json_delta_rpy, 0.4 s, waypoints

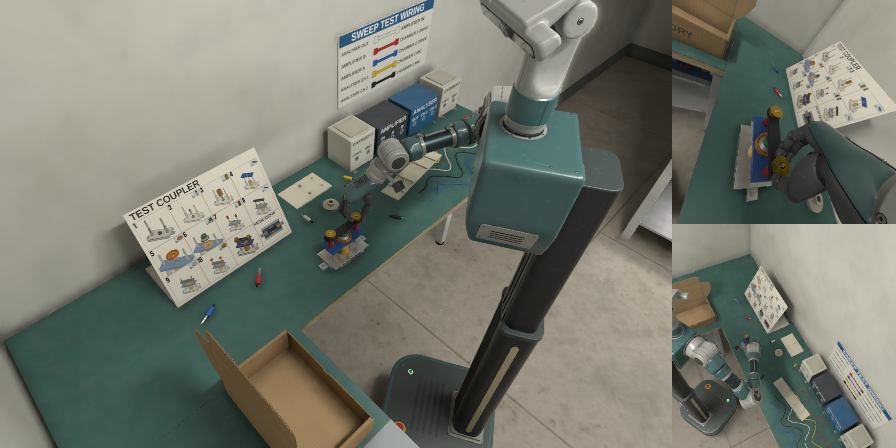R 390 -200 129, -1 1 -100, 85 53 0, 20, tips 15 29 124, 24 63 124, 6 64 125, -10 40 59, -21 41 54. Base. Camera 167 746 1113, 20 -66 -72, -96 -29 0

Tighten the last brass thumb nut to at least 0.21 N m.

{"arm": {"position": {"x": 2.0, "y": -0.1, "z": 1.0}, "rotation": {"roll": -0.1, "pitch": -0.4, "yaw": -50.1}, "grip": 0.05, "thumb": {"thumb_x": 4.4, "thumb_y": 31.7, "thumb_z": -12.9}, "index": {"index_x": -3.0, "index_y": -13.2, "index_z": -4.0}, "middle": {"middle_x": -1.2, "middle_y": -15.6, "middle_z": -7.0}, "ring": {"ring_x": -0.5, "ring_y": 1.4, "ring_z": -2.8}, "little": {"little_x": 0.1, "little_y": 0.4, "little_z": -2.0}}}
